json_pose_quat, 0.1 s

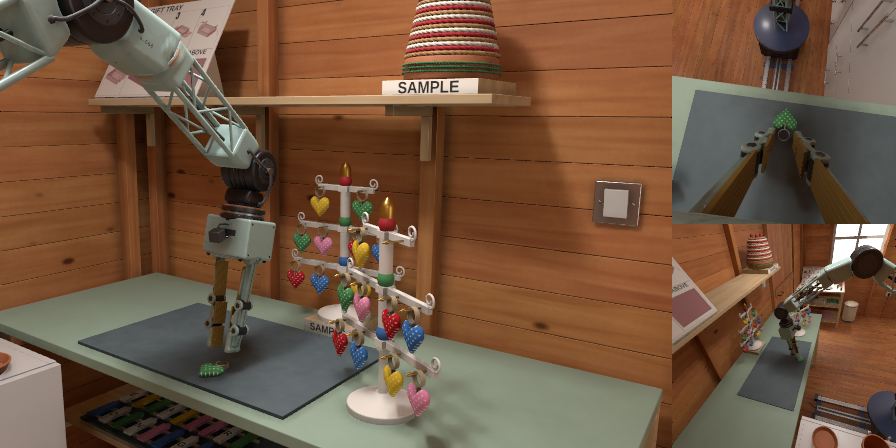R 904 121 74, -22 0 -97, 0 100 0, 36. Base. Camera 81 -736 510, 80 57 -17, 58 -81 1
{"arm": {"position": [0.904, 0.121, 0.074], "rotation": [0.113, 0.002, -0.994, -0.002], "gripper": 0.036}, "base": [0.000, 0.000, 0.000]}

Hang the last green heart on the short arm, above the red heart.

{"arm": {"position": [0.905, 0.122, 0.071], "rotation": [0.112, 0.002, -0.994, -0.002]}}
